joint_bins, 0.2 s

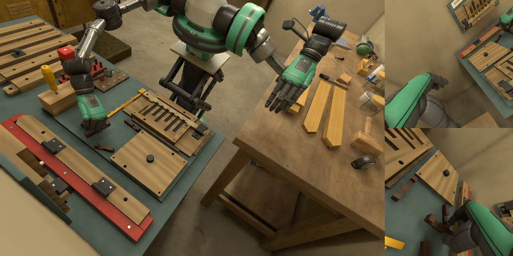R joints 80 21 -77 58 94 -52 -58, 652 -30 873, 25 -4 -97, 16 99 1, 3, tips 15 34 124, 16 58 125, 7 45 62, -10 42 56, -22 41 51. L joints -5 63 66 126 84 -111 12, 314 441 1141, 0 0 -100, -100 1 0, 96, tips 15 12 123, 21 -106 124, 4 -106 125, -13 -107 122, -28 -104 102. Torso joints 249. Base. Camera 907 410 1515, -61 -20 -77, -54 82 21

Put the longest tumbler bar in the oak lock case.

128 130 127 134 125 129 134 0 128 128 128 128 128 128 128 128 128 128 128 128 128 128 128 128 128 128 128 128 128 128 255 128 128 128 128 128 128 128 128 128 128 128 128 128 128 128 128 128 128 128
